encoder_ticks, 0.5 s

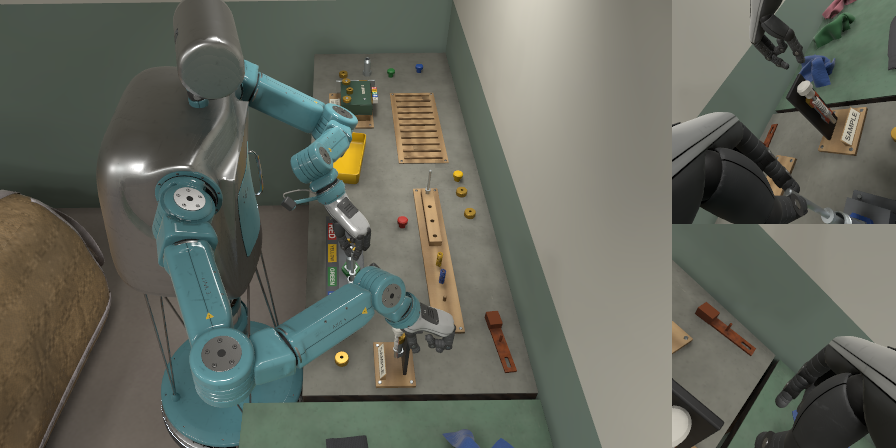R joints 75 74 -71 113 59 -61 44, 509 -360 167, -1 0 -100, 100 0 -1, 17, tips 15 25 124, 15 69 126, 6 44 74. L joints 69 2 -76 116 30 -93 60, 373 -122 173, 6 -5 -100, -79 61 -8, 0, tips 15 -36 124, 16 -53 126, 6 -45 64. Torso joints 304. Base. Camera 339 -998 1139, 0 71 -71, 100 -1 -1
2899,2895,1235,3336,2716,1352,2553,17,15,25,124,15,69,126,6,44,74,2828,2067,1178,3364,2384,984,2727,0,15,-36,124,16,-53,126,6,-45,64,304,0,0,2048

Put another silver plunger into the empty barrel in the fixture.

2899,2895,1235,3336,2716,1352,2553,17,15,25,124,15,69,126,6,44,74,2814,2073,1164,3361,2366,1000,2728,0,16,-43,122,18,-46,123,6,-45,64,304,0,0,2048
